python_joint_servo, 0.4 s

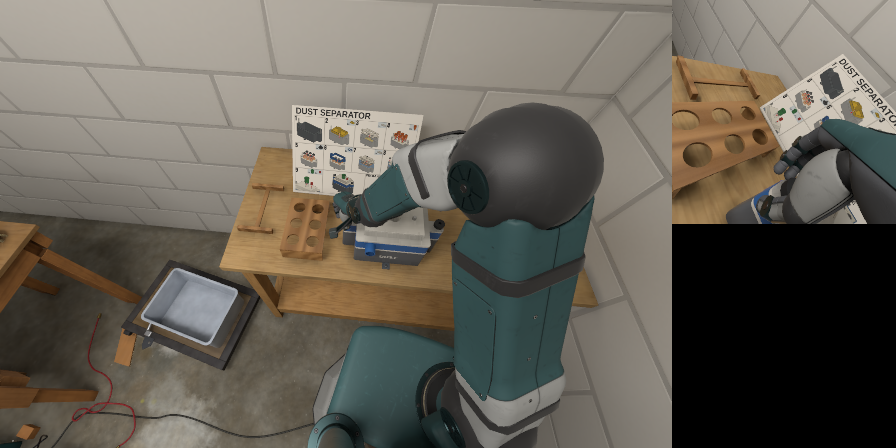R joints -41 25 129 -12 0, 412 328 153, 1 1 -100, 75 66 1, 31, tips 19 26 124, 21 70 125, 4 75 126. Torso joints 709. Base. Head 21 58. Camera 4 196 826, 49 19 -85, 35 -94 0
arm.servo_j([-0.719, 0.439, 2.254, -0.207, -0.001])
arm.gripper.move(0.031)
arm.move_thumb(0.019, 0.026, 0.124)
arm.move_index(0.021, 0.070, 0.125)
arm.move_middle(0.004, 0.075, 0.126)
torso.move(0.709)
base.move(0.000, 0.000, 0.000)
head.move(0.360, 1.017)

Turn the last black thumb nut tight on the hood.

arm.servo_j([-0.636, 0.429, 2.269, -0.203, 0.005])
arm.move_thumb(0.015, 0.023, 0.125)
arm.move_index(0.021, 0.069, 0.125)
arm.move_middle(0.004, 0.069, 0.125)
